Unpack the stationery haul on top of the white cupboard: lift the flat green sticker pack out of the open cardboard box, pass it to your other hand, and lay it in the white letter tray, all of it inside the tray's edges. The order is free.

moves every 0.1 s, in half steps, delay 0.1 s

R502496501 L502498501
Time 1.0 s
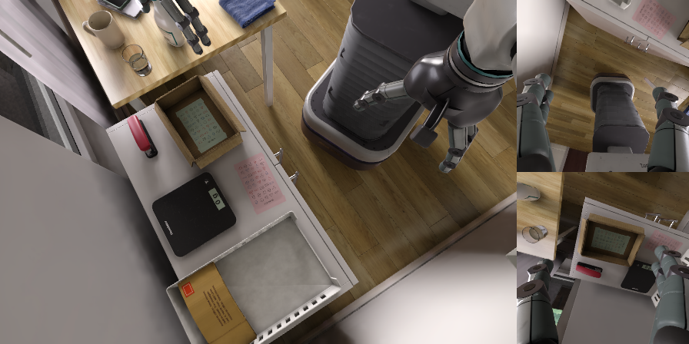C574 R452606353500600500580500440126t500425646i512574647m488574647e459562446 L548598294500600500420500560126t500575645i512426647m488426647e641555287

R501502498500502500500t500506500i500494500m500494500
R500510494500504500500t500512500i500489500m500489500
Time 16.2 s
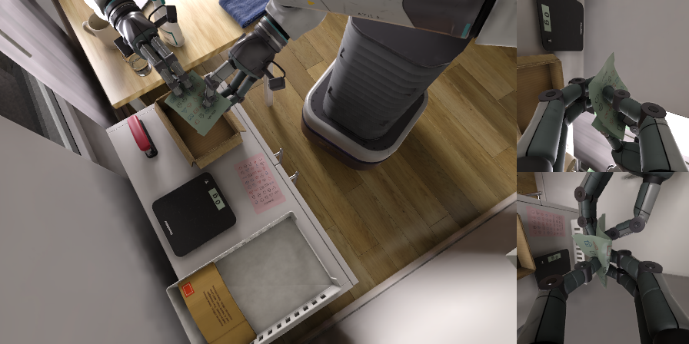C574 R457615324561536429523407473001t500489645i512507646m488507647e454594455 L470621319430547447463412472001t500508644i512490646m488491645e588558307

hold
Lm500501500
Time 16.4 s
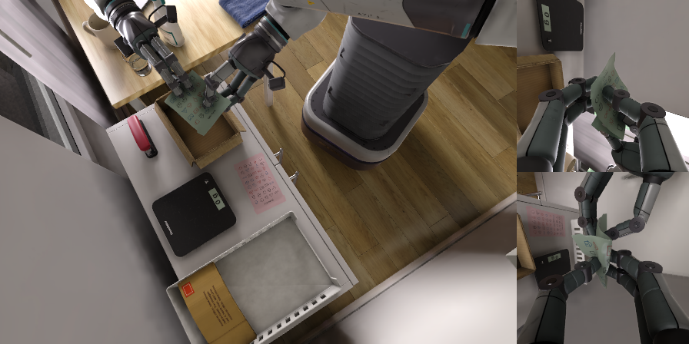C574 R457615324561536429523407473001t500489645i512507646m488507646e454594455 L470621319430547447463412472000t500508644i512490645m488491645e588558307

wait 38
Rt500506498i500495498m500495498
Rt500498499i500504499m500504499
Rt500487500i500515500m500515500
Rt500482500i500520500m500520500
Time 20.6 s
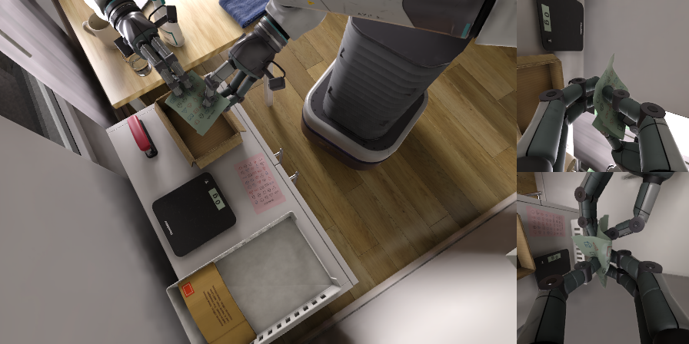C574 R457615324561536429523407473002t500489645i512507646m488507646e454594455 L470621319430547447463412472000t500508644i512490645m488491645e588558307

Rt500484501i500518501m500518501
hold
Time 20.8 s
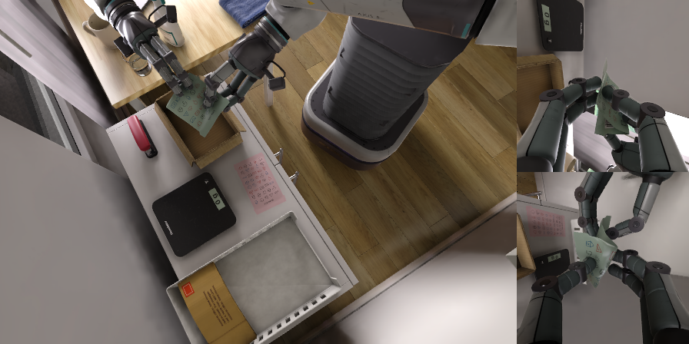C574 R457615324561536429523407473021t500479645i512518646m488518646e454594455 L470621319430547447463412472000t500507644i512490645m488491645e588558307

Rt500497500m500504500
hold
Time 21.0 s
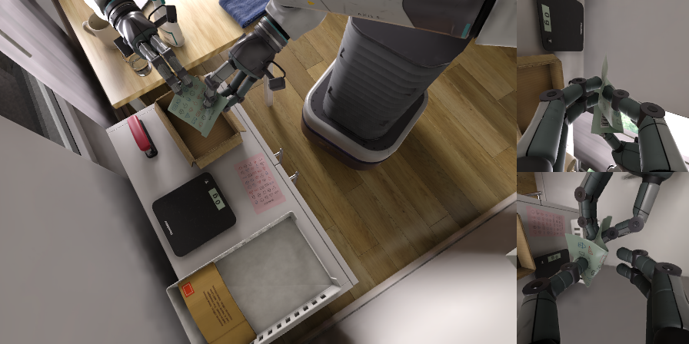C574 R457615324561536429523407473038t500471645i512527647m488527647e454594455 L470621319430547447463412472000t500507643i512491645m488491645e588558307

R502496501 L504496498500498500500
R498494506 L508498491500496500500
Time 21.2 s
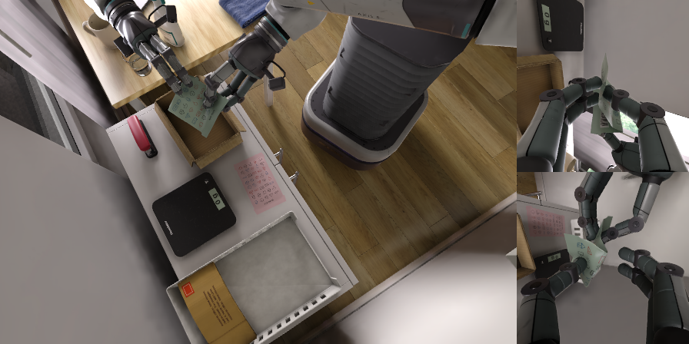C574 R457615324561536429523407473040t500471645i512528647m488528647e454594455 L470621319430547446463412471000t500507643i512491645m488491645e588558307

R493490515 L512500476500492500500
R484484526 L521502450500484500500
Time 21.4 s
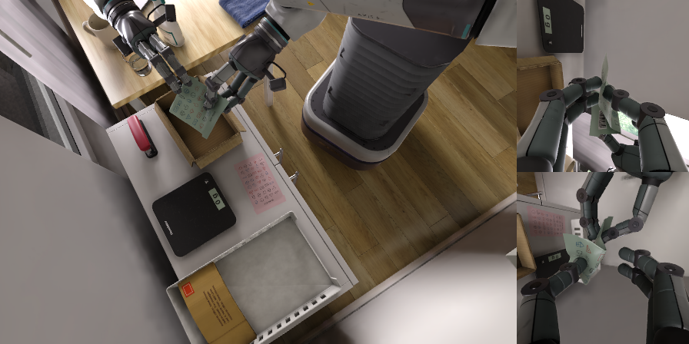C574 R456615325561536429523407473040t500471645i512528647m488528647e454594455 L471621317431547445463412471000t500507643i512491645m488491645e588558307

R482480537 L529504428503476500500
R488478552 L536506410503470500500m500502499
